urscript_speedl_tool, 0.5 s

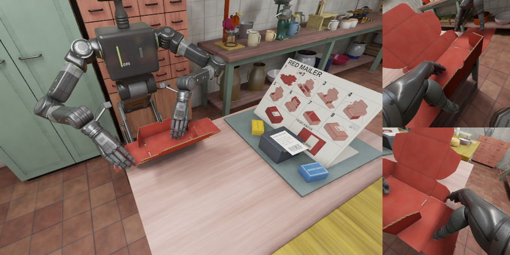R -288 571 557, 37 90 23, 59 -3 -81, 96, tips 15 -12 123, 21 105 125, 4 107 125, -12 107 122, -28 103 103. L -108 590 737, -24 97 -1, 4 1 100, 96, tips 15 11 123, 21 -106 124, 4 -107 126, -12 -107 121, -28 -105 102. Base. Camera 1430, -3 62 78, 100 4 0

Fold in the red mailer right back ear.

speedl(in_tool([-0.023, 0.078, 0.050, 0.14, 0.19, -0.16]), a=5) # right
rq_move(0) # right
set_thumb([0.000, 0.000, 0.000]) # right
set_index([0.000, 0.000, 0.000]) # right
set_middle([0.000, 0.000, 0.000]) # right
set_ring([0.000, 0.000, 0.000]) # right
set_little([0.000, 0.000, 0.000]) # right
speedl(in_tool([0.002, 0.001, 0.000, 0.00, 0.00, 0.00]), a=5) # left
rq_move(31) # left
set_thumb([0.000, -0.004, 0.002]) # left
set_index([0.000, 0.000, 0.000]) # left
set_middle([0.000, 0.000, 0.000]) # left
set_ring([0.000, 0.000, 0.000]) # left
set_little([0.000, 0.000, 0.000]) # left
set_base([0.000, -0.001, -0.006])
